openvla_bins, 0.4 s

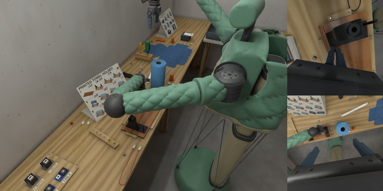R 67 -488 1262, 1 75 67, 43 -61 67, 110. L -2 19 1502, 15 67 73, 57 55 -62, 8. Base. Camera 1098, -1 -75 -67

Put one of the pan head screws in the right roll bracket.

128 128 128 128 128 128 255 131 133 136 128 128 128 17 128 128 128
